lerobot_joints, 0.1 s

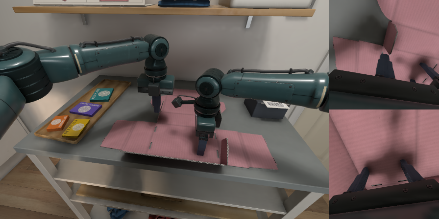R joints 99 20 -104 89 99 -80 -23, 478 -55 835, 0 -1 -100, 100 -1 0, 80. L joints 100 20 -97 70 100 -90 49, 553 100 897, 0 0 -100, -1 -100 0, 0. Torso joints 273. Base. Head 8 36. Camera 114 12 1217, 80 11 -59, 14 -99 0
{"right_j1.pos": 99.2, "right_j2.pos": 20.1, "right_j3.pos": -103.5, "right_j4.pos": 88.8, "right_j5.pos": 98.9, "right_j6.pos": -80.4, "right_j7.pos": -22.5, "right_grip.pos": 72, "left_j1.pos": 100.3, "left_j2.pos": 19.7, "left_j3.pos": -96.8, "left_j4.pos": 69.8, "left_j5.pos": 100.1, "left_j6.pos": -90.4, "left_j7.pos": 48.7, "left_grip.pos": 0, "t1.pos": 272.7, "forward.pos": 0.0, "left.pos": 0.0, "turn_left.pos": 0.0, "pan.pos": 7.9, "tilt.pos": 36.0}

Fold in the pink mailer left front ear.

{"right_j1.pos": 98.1, "right_j2.pos": 19.8, "right_j3.pos": -104.4, "right_j4.pos": 88.6, "right_j5.pos": 98.0, "right_j6.pos": -79.2, "right_j7.pos": -22.2, "right_grip.pos": 73, "left_j1.pos": 103.5, "left_j2.pos": 29.9, "left_j3.pos": -97.2, "left_j4.pos": 86.0, "left_j5.pos": 102.0, "left_j6.pos": -90.8, "left_j7.pos": 54.6, "left_grip.pos": 0, "t1.pos": 271.5, "forward.pos": -0.1, "left.pos": 0.0, "turn_left.pos": 0.0, "pan.pos": 8.0, "tilt.pos": 36.1}
